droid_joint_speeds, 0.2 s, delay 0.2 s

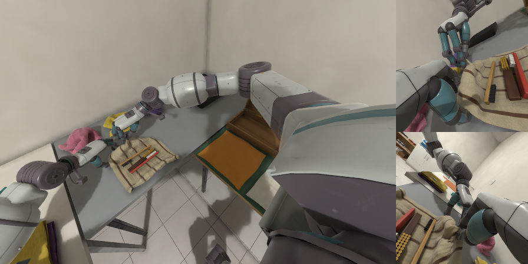R joints 99 51 -91 94 139 -35 -83, 737 -88 898, 19 41 -89, 3 91 42, 0, tips 21 47 154, 30 63 155, 6 60 154. L joints 73 40 -63 102 61 -38 -3, 738 1 837, 19 -26 -95, -54 78 -32, 57, tips 21 -19 153, 30 -97 155, 6 -97 155. Torso joints 452. Base. Head -45 48. Camera 186 -56 1407, 47 -47 -74, -71 -71 0

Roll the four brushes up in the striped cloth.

[0.00, 0.00, 0.00, 0.00, 0.00, 0.00, 0.00, 1.00, 0.000, 0.000, 0.000, 0.000, 0.000, 0.000, 0.000, 0.000, 0.000, 0.00, 0.00, 0.00, 0.00, 0.00, 0.00, 0.00, 0.54, 0.000, -0.013, 0.000, 0.000, 0.008, 0.000, 0.000, 0.010, 0.000, 0.000, 0.000, 0.000, 0.00, 0.00, 0.00]
